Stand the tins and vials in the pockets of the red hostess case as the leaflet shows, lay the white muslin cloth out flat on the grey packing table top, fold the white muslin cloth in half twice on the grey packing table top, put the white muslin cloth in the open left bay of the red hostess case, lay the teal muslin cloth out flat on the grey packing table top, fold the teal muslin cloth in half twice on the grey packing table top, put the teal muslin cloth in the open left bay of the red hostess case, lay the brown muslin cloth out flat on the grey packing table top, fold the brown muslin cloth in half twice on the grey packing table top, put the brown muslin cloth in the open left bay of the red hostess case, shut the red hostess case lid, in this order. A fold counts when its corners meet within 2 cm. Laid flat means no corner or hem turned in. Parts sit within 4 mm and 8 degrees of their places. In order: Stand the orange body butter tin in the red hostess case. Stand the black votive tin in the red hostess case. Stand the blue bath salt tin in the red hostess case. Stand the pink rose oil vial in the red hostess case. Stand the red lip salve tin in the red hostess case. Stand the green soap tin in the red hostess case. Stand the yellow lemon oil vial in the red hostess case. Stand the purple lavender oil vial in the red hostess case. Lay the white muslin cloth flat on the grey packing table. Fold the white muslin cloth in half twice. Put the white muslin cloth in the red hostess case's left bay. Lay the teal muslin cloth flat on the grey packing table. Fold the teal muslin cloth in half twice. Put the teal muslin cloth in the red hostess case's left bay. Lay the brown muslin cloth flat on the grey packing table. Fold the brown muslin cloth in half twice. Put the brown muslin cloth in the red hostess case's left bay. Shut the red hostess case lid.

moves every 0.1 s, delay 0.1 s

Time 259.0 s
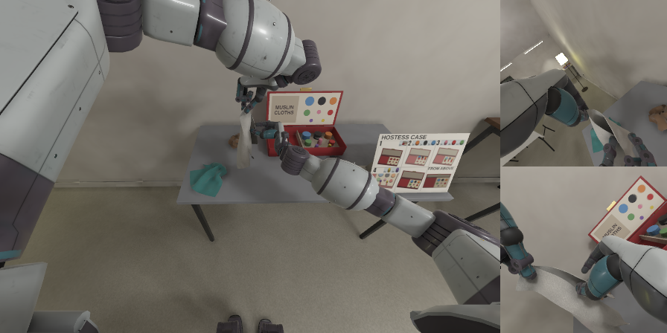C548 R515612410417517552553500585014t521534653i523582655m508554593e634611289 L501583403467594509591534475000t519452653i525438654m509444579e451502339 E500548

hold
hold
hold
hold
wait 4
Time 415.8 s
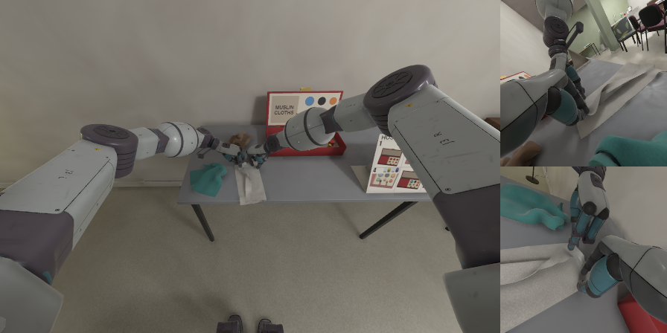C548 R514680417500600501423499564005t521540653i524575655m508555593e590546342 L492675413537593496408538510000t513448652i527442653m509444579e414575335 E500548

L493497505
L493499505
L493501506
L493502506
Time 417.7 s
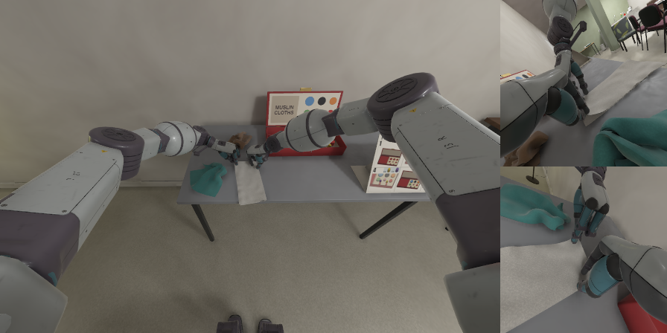C548 R513680417500600501423499564006t521540653i524577655m508555593e593550341 L486676417537593496408538510000t513448652i527442653m509444579e417578335 E500548

Re514520494
R501502500t501501500e515522492
Rt501500500i500499500e515525491
Re515526491
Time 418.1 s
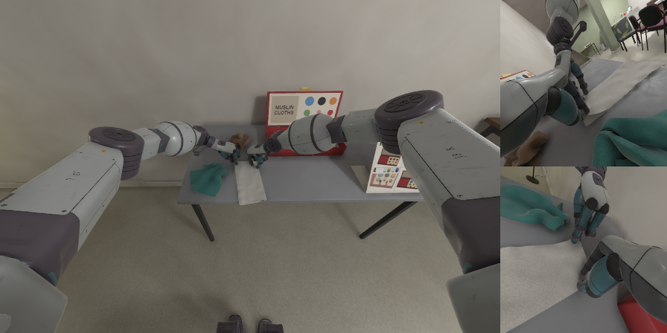C548 R513680417500600500423500564005t521540653i524576655m508555593e600557338 L486676417537593496408538510000t513448652i527442653m509444579e417578335 E500548

Re514528490
Re512529489
Re510529488
R501503500500501500500i500500499e509530488
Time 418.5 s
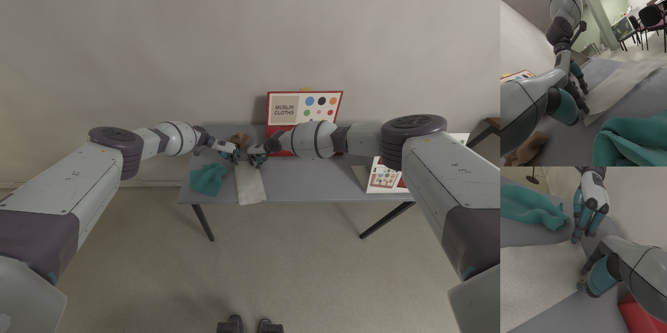C548 R513680417500600500423500564005t522540653i524576655m508555593e605568333 L486675417537593496408538510000t513447652i527442653m509444579e417578335 E500548

Re507530488 L500501500
Re506530487
R501502500e504530487
Re502531487
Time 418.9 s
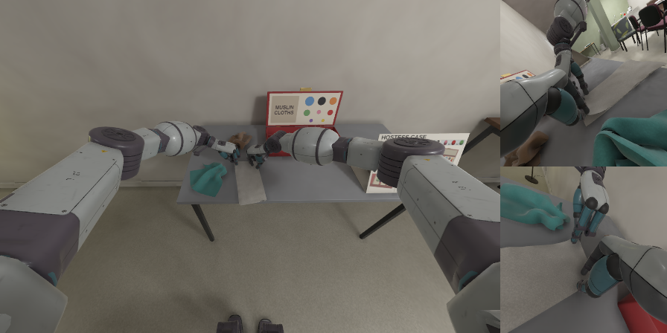C548 R513680417500600500424499565005t522540653i524576654m508555593e609580328 L486676417537593496408538510000t513447652i527442653m509444579e417578335 E500548

Re500530487
Re498528487
R501502500e498521490 L501500501
R502502500500501499500i500500501e500514493 L502501500500501500500
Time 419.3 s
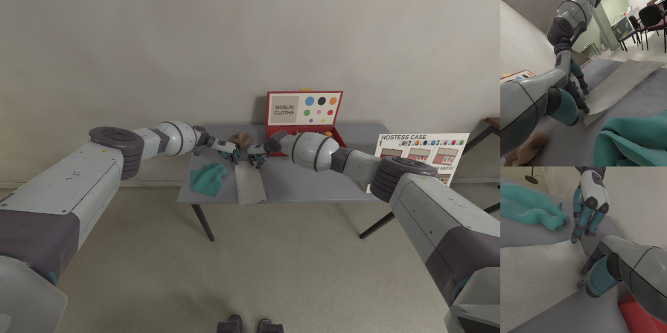C548 R513680417499600500424499565005t522540653i524576654m508555593e609592323 L486676417537593496408538510000t513447652i527442653m509444579e417578335 E500548

R504502499500502499500 L503501500500502500500
R505502498500502500500 L504501501500502500500
R507502498500503500500 L506500502500503500500
R507503498500503500500 L507501501500503500500
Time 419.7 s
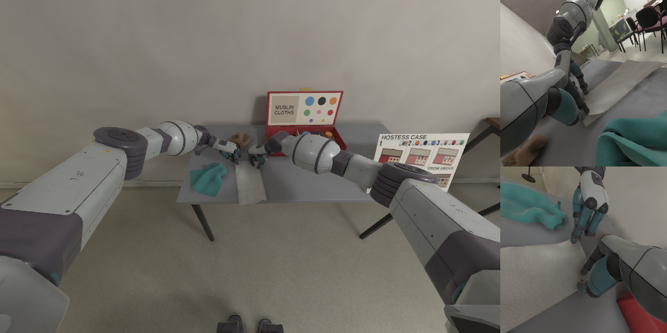C548 R515680416500600501425499566005t522540653i524576655m508555593e610596320 L488675417537593495408538512000t513447652i527442653m509444579e419578336 E500548

R508503498500503499500 L508501501500503500500
R507502498500503499500 L506501501500503500500
R507502498499503500500 L507501501500503500500
R507502498499503500500 L507501501500503500500
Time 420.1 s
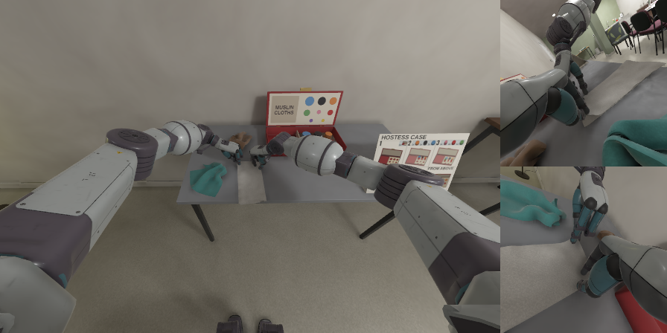C548 R517680415500600501428499569005t522540653i524576655m508555593e613596319 L490676417537593494409538516000t513447652i527442653m509444579e425580337 E500548

R507502498500503500500 L506500501500503501500
R507503498500503499500i500500499 L507500501500503501500
R507502498500503499500 L505500501500502500500
R505502498 L505502501499502500500
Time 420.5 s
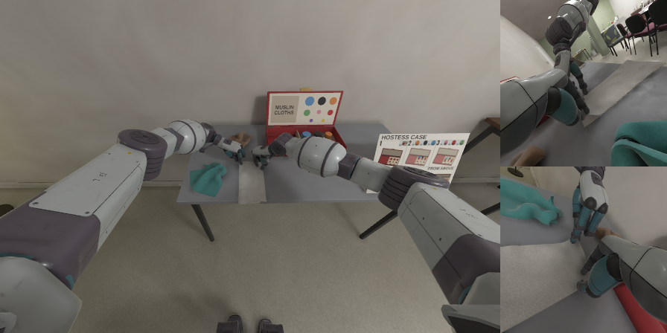C548 R520680414500600501431499573005t522540653i524576655m508555593e615596317 L493675418537593492410537521000t513447652i527442653m509444579e431582338 E500548

R504502498499502500500 L503501501
L502500501500501500500
hold
Ri500499500 L501501500
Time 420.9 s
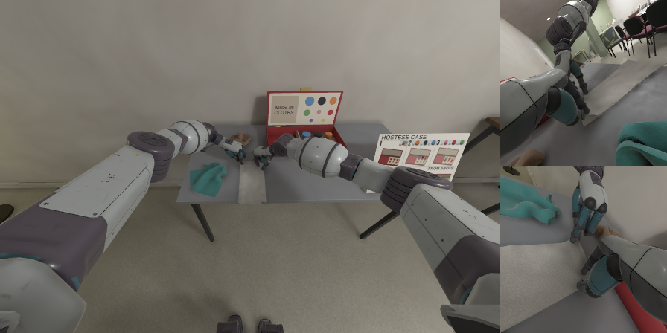C548 R522680414500600500433500574005t522540653i524576654m508555593e616596316 L495676418537593491410538522000t513447652i527442653m509444579e435583338 E500548

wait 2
Ri500499500
Ri499499500
hold
Lt511480493i503518491m500500501
Ri499499500 Lt510493497i500504497m500501505
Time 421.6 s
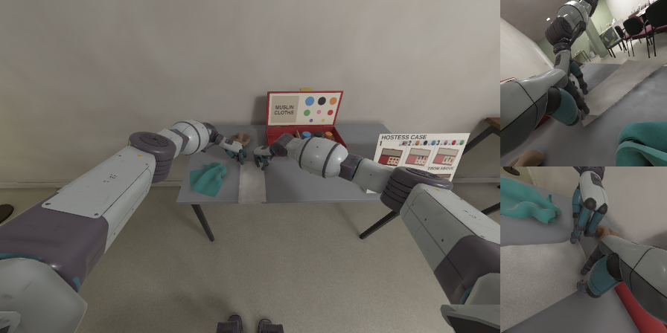C548 R522680414500600500433500574005t522540653i524576655m508555593e616596316 L495676418537593491410538522000t513447652i527442653m509444579e436584338 E500548

Lt508509501i498487502m500502510
Lt507514501i498485501m500500508
Ri499500500 Lt511519503i497477502m500500508
Li497483501m500500506
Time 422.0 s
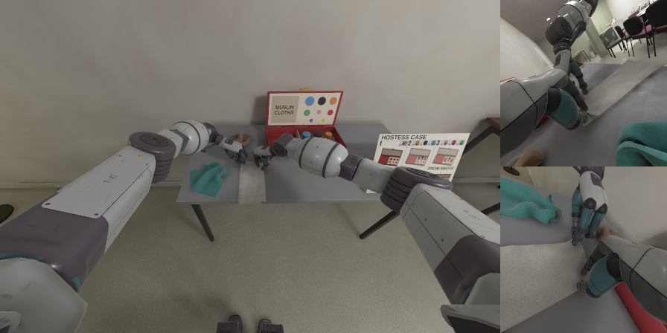C548 R522680414500600500433500574005t522540653i524575655m508555593e616596316 L495676418537593491410538522000t518457652i525430654m509445588e436584338 E500548

Lt502505501i499492501
Li500499500
Lt499498500
L500499500
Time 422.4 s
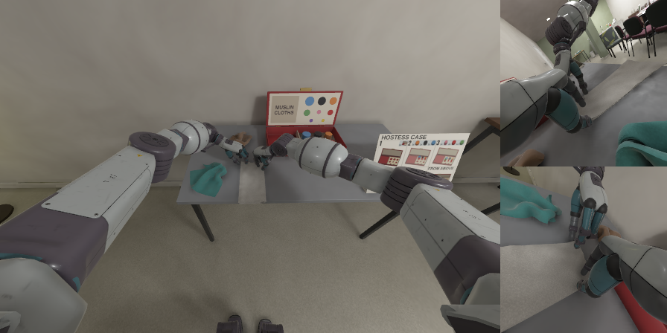C548 R522680414500600500433500574005t522540653i524576655m508555593e616596316 L495676418537593491410538522013t522466654i523418655m509446593e436584338 E500548

hold
L499499500
L499499500
L498499501
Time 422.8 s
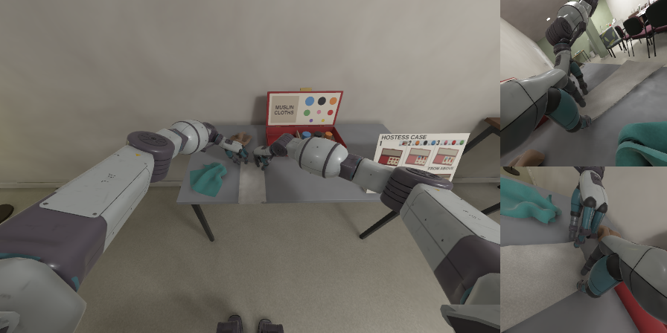C548 R522680414500600500433500574005t522540653i524576655m508555593e616596316 L495675418537593491410538522011t522464654i523419655m509446593e435583338 E500548

Ri499501500 L497499501
L497499501
L495498501
L493498501
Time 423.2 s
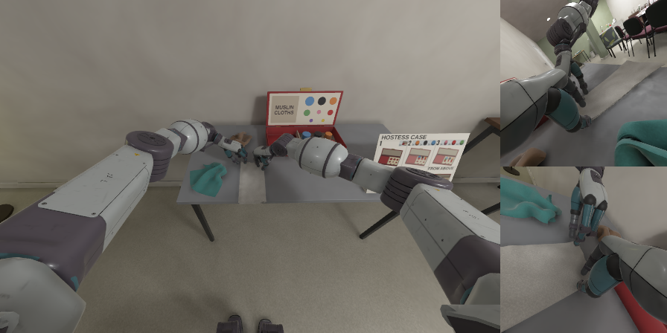C548 R522680414500600500433500574005t522540653i524576655m508555593e616596316 L493675418537593491410538522011t522464654i523419655m509446593e435583338 E500548

L492498501
R501500500 L491497502
R501497500 L491494502
R500492500 L491491500
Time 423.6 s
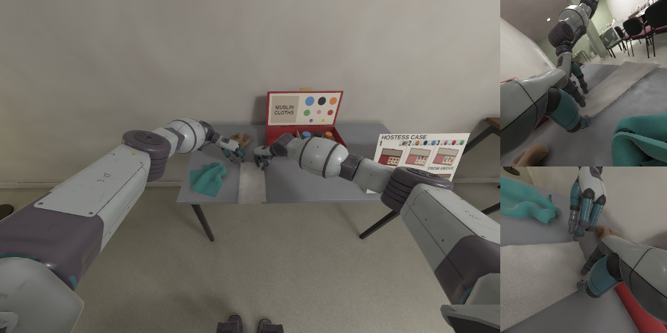C548 R522680414500600500433500574005t522540653i524576655m508555593e617596316 L490674419537593491410538522011t522464654i523419655m509446593e433582338 E500548

R499485500 L492487499
R499480499i500499500 L494483498
R500477499 L496480498e484480502
R501476500 L498480498
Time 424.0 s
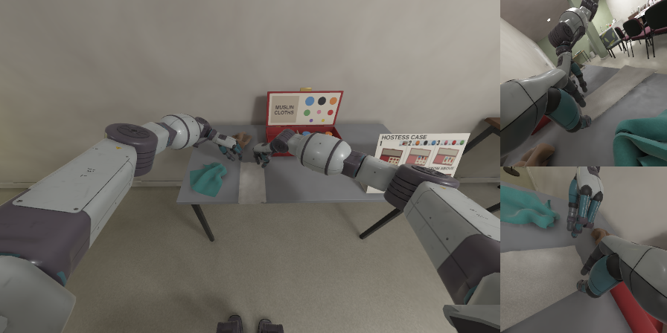C548 R522674413500600500433500574005t522540653i524576655m508555593e618594316 L487668418537593491410538522011t522464654i523419655m509446593e426577338 E500548

R500481500500500500500 L499484498
R500493499
Ri500501500
hold
